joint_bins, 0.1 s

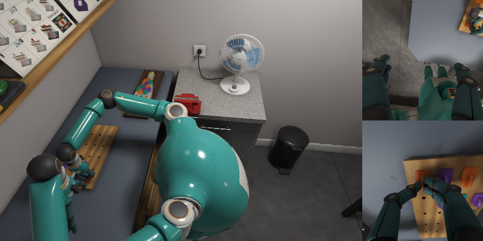R joints 119 43 -88 90 100 -86 80, 512 -55 41, -1 -11 -99, 99 -16 1, 1, tips 0 -9 146, 12 10 147, -12 8 147. L joints 123 72 -54 108 -59 115 -16, 400 189 282, 0 0 -100, 0 -100 0, 126, tips 0 75 145, 12 -74 147, -12 -74 147. Torso joints 412. Base. Camera 53 495 1002, 0 -69 -73, -100 2 -2

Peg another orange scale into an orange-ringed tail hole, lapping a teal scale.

128 128 128 128 128 128 128 0 128 128 128 128 128 128 128 128 128 128 128 128 128 128 128 128 255 128 128 128 128 128 128 128 128 128 128 128 128 128
